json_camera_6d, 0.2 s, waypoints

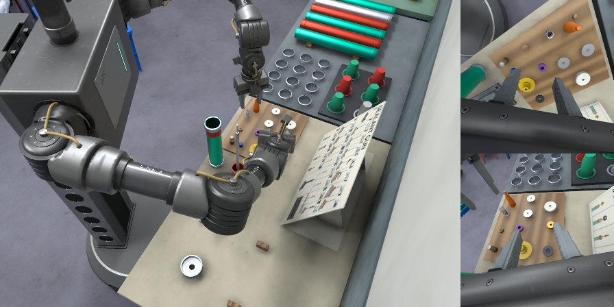R 157 -67 1206, 17 -32 93, 98 15 -13, 50. L 72 -182 1300, 2 58 81, 95 -28 17, 52. Base. Camera 1109, -2 -58 -82
{"right": {"position": [0.157, -0.067, 1.206], "rotation": [0.097, -0.935, -0.341, 0.981, 0.148, -0.127], "gripper": 0.050}, "left": {"position": [0.072, -0.182, 1.300], "rotation": [-0.324, -0.766, 0.555, 0.946, -0.277, 0.169], "gripper": 0.052}, "base": [0.000, 0.000, 0.000]}

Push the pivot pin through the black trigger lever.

{"right": {"position": [0.158, -0.048, 1.224], "rotation": [0.097, -0.936, -0.339, 0.981, 0.147, -0.127], "gripper": 0.050}, "left": {"position": [0.052, -0.159, 1.300], "rotation": [-0.323, -0.766, 0.556, 0.946, -0.277, 0.169], "gripper": 0.033}, "base": [0.000, 0.000, 0.000]}
